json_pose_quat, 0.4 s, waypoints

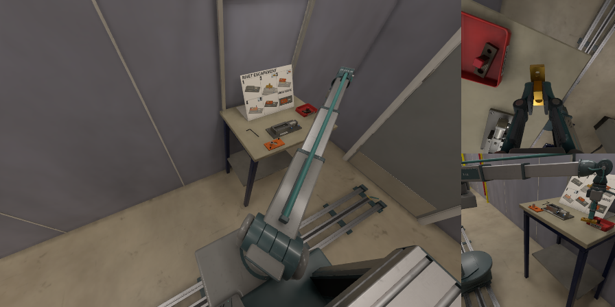R 559 -824 949, 0 0 -100, -91 -42 0, 13. Base. Camera 24 137 1558, 58 -27 -77, -43 -90 0
{"arm": {"position": [0.559, -0.824, 0.949], "rotation": [0.001, 0.843, -0.537, -0.001], "gripper": 0.013}, "base": [0.000, 0.000, 0.000]}

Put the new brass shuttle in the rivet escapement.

{"arm": {"position": [0.577, -0.674, 0.964], "rotation": [0.021, 0.784, -0.620, -0.023], "gripper": 0.009}}
